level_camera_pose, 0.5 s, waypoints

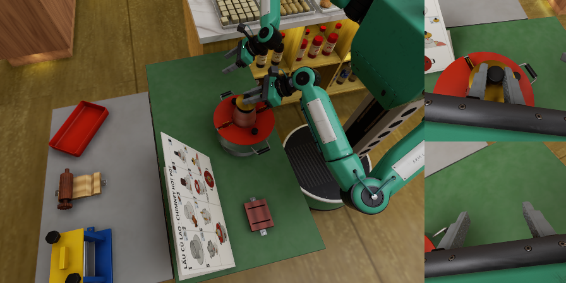R 46 761 807, -74 67 8, 12 1 99, 80. L 108 698 570, -80 59 16, 19 -1 98, 23. Base. Camera 970, -2 87 49, 100 2 0
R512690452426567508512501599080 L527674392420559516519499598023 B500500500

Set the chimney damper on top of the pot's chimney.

R512690451 L527675392420559516519499598000
